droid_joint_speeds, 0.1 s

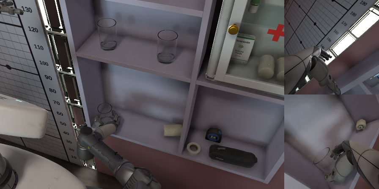R joints 37 -1 -61 70 133 70 -10, 676 138 59, 80 54 -26, 56 -83 0, 59, tips 12 13 134, 25 87 135, 6 88 135, -12 87 132. L joints 40 65 27 131 -124 94 -63, 534 324 670, 78 -60 -19, -61 -79 2, 104, tips 9 10 133, 25 -112 135, 7 -113 135, -11 -113 131. Torso joints 841. Camera -70 -312 1048, 67 24 -70, 34 -94 1

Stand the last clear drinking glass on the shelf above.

[-0.07, 0.13, 0.02, 0.38, 0.07, 0.14, -0.21, 0.57, -0.008, 0.012, 0.000, 0.000, 0.000, 0.000, 0.000, 0.000, 0.000, 0.000, 0.000, 0.000, -0.01, 0.00, 0.01, -0.01, 0.00, -0.01, -0.01, 0.00, 0.000, 0.000, 0.000, 0.000, 0.000, 0.000, 0.000, 0.000, 0.000, 0.000, 0.000, 0.000, 0.000]
